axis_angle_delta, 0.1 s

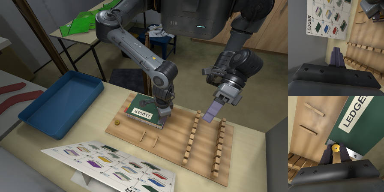R 457 15 69, 0 0 -100, -76 -64 0, 25. L 505 196 260, 72 -25 -65, -67 0 -74, 0. Base. Camera 817 141 704, -55 -33 -77, -43 90 -7

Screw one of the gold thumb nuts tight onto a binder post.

right position: 0.1 -0.1 0.0; rotation: 0.00 0.00 -1.00 25.2; gripper: 0.0
left position: 0.0 0.0 0.1; rotation: -0.86 -0.41 0.31 0.1; gripper: 0.0
